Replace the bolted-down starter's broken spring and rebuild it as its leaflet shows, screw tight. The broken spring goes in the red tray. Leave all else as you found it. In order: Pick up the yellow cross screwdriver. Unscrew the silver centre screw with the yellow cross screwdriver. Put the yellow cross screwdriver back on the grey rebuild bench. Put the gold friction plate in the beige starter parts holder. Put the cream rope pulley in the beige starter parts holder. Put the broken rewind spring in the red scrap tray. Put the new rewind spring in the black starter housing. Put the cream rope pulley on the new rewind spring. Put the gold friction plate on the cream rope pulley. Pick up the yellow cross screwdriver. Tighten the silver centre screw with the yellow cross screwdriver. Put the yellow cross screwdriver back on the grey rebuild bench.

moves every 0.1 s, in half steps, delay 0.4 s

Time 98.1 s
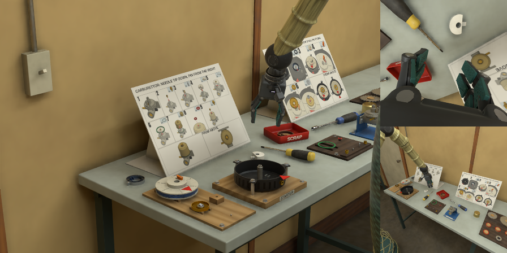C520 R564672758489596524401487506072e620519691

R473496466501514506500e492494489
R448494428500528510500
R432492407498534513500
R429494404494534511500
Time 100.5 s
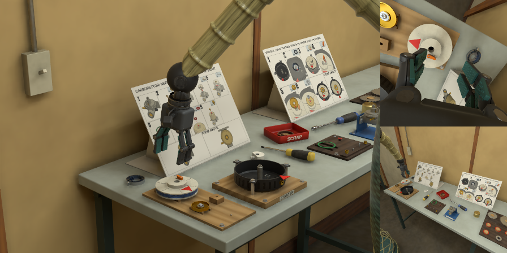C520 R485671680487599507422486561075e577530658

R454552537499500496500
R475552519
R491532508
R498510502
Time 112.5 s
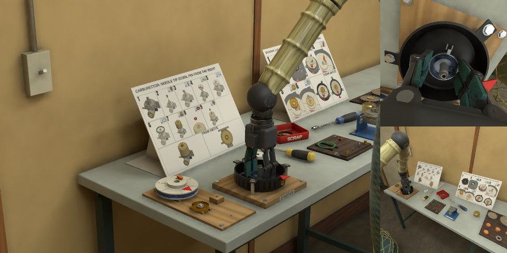C520 R552690685500600500572499431054e624539711

R500508498e496506503
Re496506503
R500500500
hold
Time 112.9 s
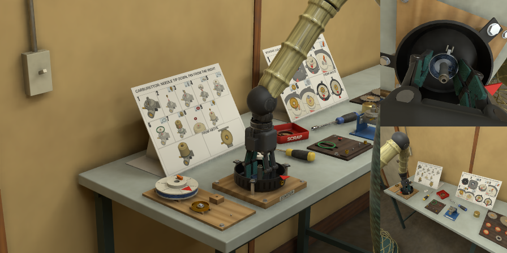C520 R552692685500600500572499431054e623540711

hold
hold
hold
hold
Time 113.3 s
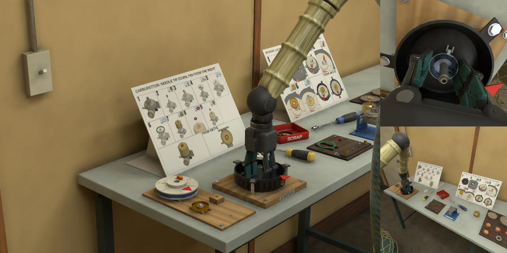C520 R552692685500600500572499431055e623541712

R500500498500500500515
R500500498500500500514
hold
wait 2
R500486500
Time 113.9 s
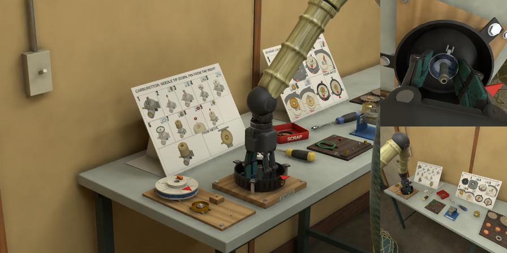C520 R552692685500600500572499431058e623540712

R500470500
R500452498
R500440498
R491428498504492501500
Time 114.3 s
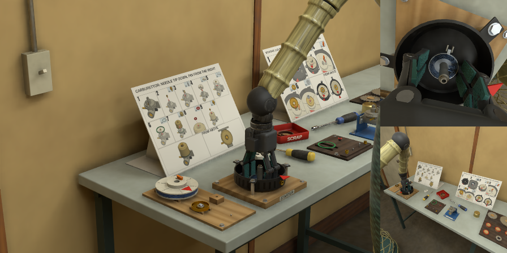C520 R552692685500600500572499431069e623540712

R477424494507484505500e532466486
R455446490510468510500
R435478488515454515503
R420496487519446517500
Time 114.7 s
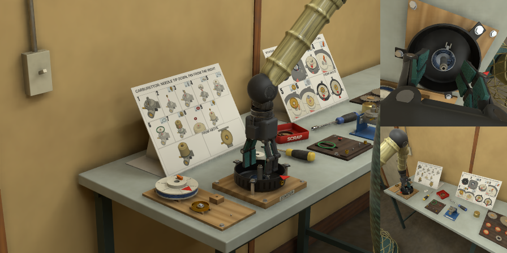C520 R552681685500600500573500431069e628535710

R417496483519444517504e450496475
R419496483519442517500e456504484
R420500485517440513500
R415504483511438506500
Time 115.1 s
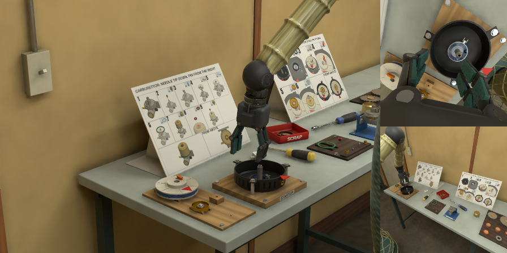C520 R541672683490599508588513454071e629530706

R415506481507438497500e460548516
R417508483504440487500e456568527
R422512484500442480500e448578528
R424514484498442476500e438580518
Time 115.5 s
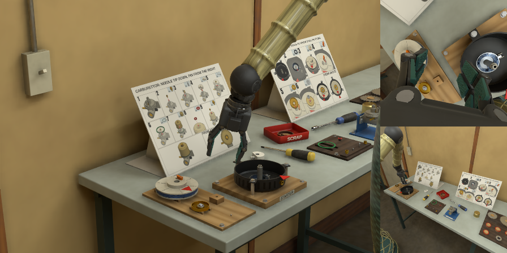C520 R523671680476596513597524498073e619531702

R426514484498444476500e432578505
R432514484498450478500e434568494
R444514486499458482500e439556487
R464522493500472490500e455542488
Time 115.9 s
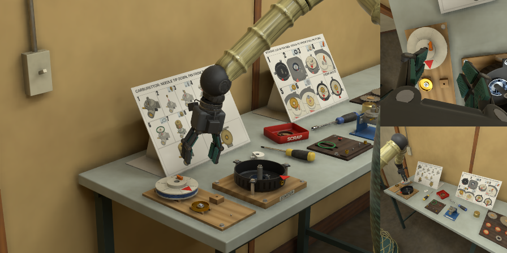C520 R506673676484599505590513541073e609544707

R483530495501486496500e473530495
R496524499
hold
R500500500
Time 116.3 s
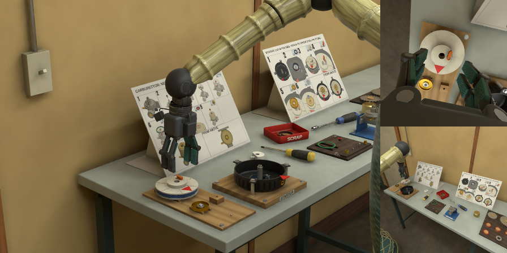C520 R492676673499600500572501570073e595559706

hold
R500500500
R500510502
R500524502
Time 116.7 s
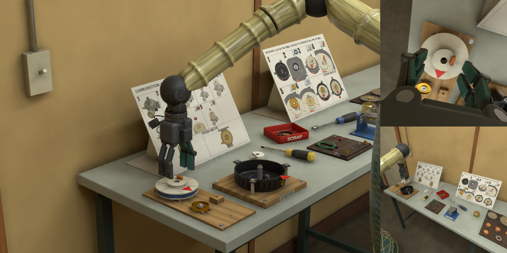C520 R491680673500600500569500572073e591563705

R500530500
R500528500
R500524500
R500522500
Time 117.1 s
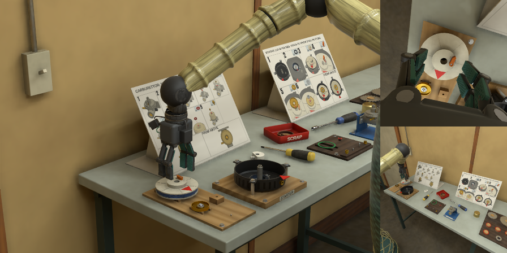C520 R491682673500600500569500572073e591563705

R500514500
hold
R500500498
R500500498500500500460
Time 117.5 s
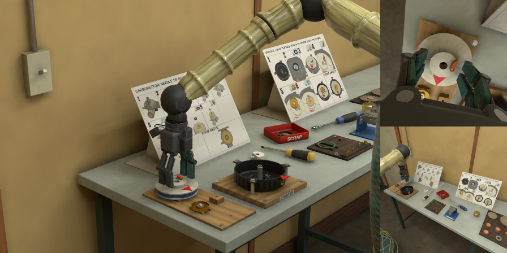C520 R491688673500600500569500572073e589566705

R500500500500500500460
R500500500500500500460
R500500500500500500460
R500500498500500500490
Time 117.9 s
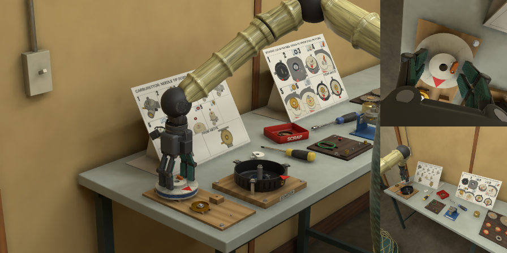C520 R491689673500600501569500572073e588567705

R500500498500500500490
R500500500500500500490
hold
hold
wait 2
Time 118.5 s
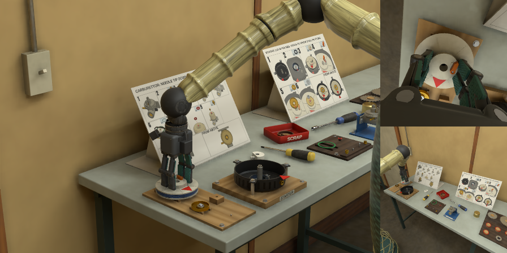C520 R491689673500600501569500572054e588567705

R500462498
R504424499e527462503
R519404503e543452510
R540414507
R565440512
R587468516
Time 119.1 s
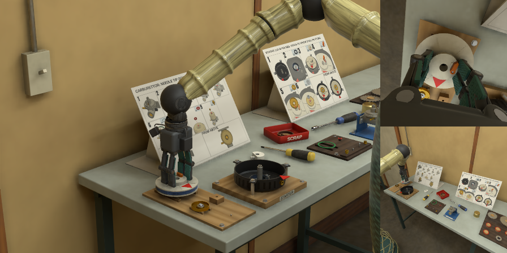C520 R491684673500600500569500572054e589566705

R599486518e582474535
R601492519
R602498521
R601500519
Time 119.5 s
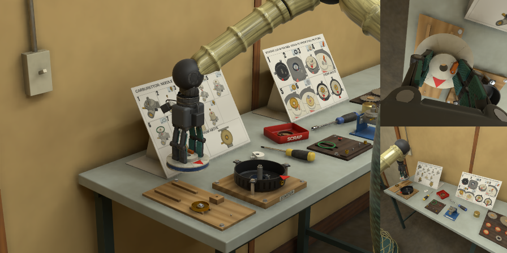C520 R501669675499600501569500572054e600555708

R601502518e585490531
R601504519
R599506520
R595508519
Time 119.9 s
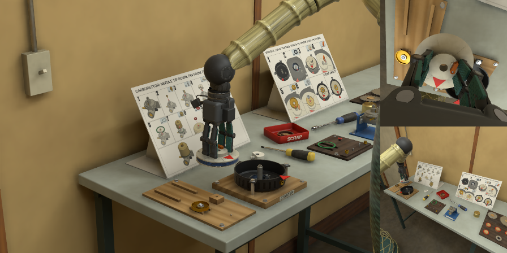C520 R523668680499600500569500572054e618549715

R567514512
R538518507e527512511
R515516503
hold
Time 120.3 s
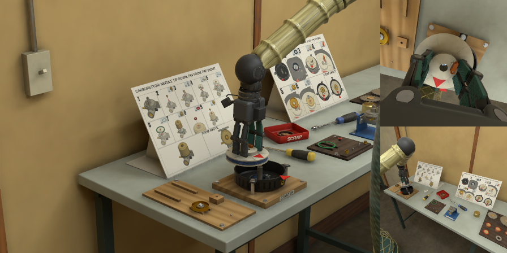C520 R545669684499600500569501572054e637546721

R500498498
hold
hold
hold
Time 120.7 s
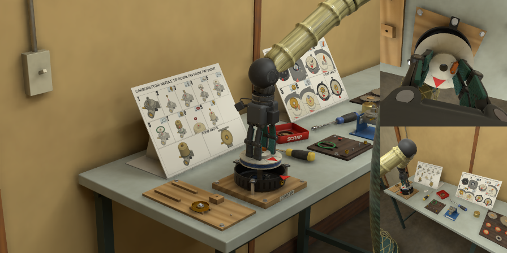C520 R552672685500600500569500572054e646548723

hold
R498498498
hold
hold
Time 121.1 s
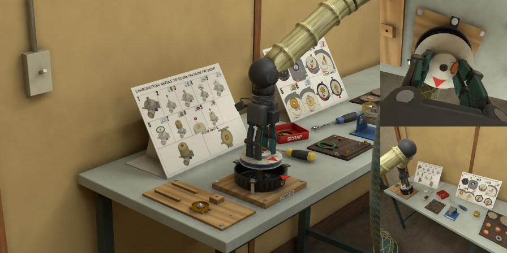C520 R552672685500600500569500572054e645548723

R500500500
hold
hold
R500500498
R502502498
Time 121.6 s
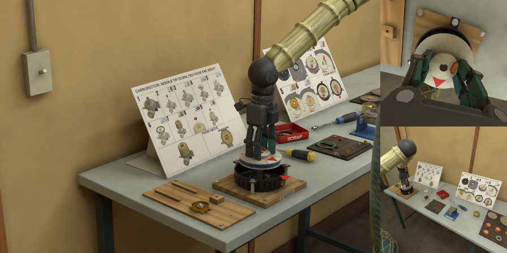C520 R552672685500600500569500572054e645548723

R502506500
R500510500
R500510498
R500510498
R500510498
